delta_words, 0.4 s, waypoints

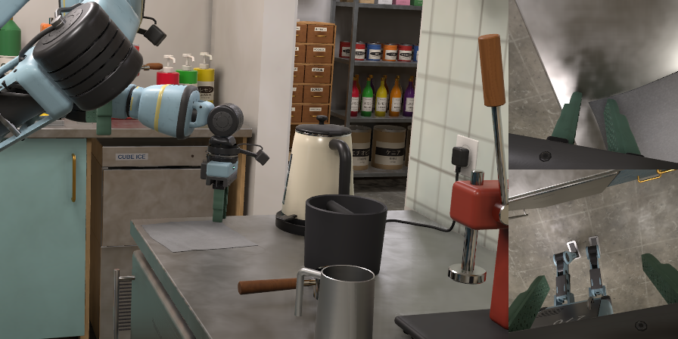R -227 198 1275, 0 100 0, 31 0 -95, 110. L -51 472 1789, -2 100 -3, -17 -4 -99, 28. Camera 486, 1 20 98, 100 -5 0

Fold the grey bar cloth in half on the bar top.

R right 0 L down 6 tipaway 0
